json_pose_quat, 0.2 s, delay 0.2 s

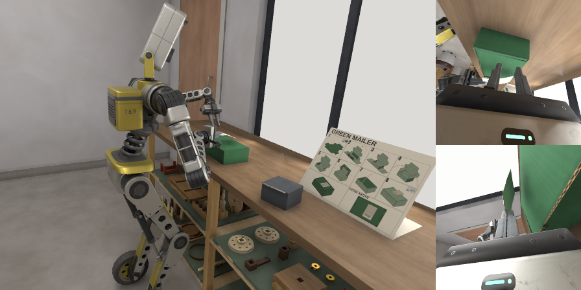R 426 8 935, 90 43 -7, -6 -3 -100, 0. L 497 167 946, -2 -57 -82, 100 -3 0, 28. Base. Camera -369 -1216 1330, 52 80 -30, 85 -53 6
{"right": {"position": [0.426, 0.008, 0.935], "rotation": [0.578, -0.620, 0.388, -0.363], "gripper": 0.000}, "left": {"position": [0.497, 0.167, 0.946], "rotation": [0.208, 0.686, 0.663, -0.217], "gripper": 0.028}, "base": [0.000, 0.000, 0.000]}

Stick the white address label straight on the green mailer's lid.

{"right": {"position": [0.425, 0.008, 0.924], "rotation": [0.578, -0.620, 0.388, -0.362]}, "left": {"position": [0.496, 0.142, 0.942]}}
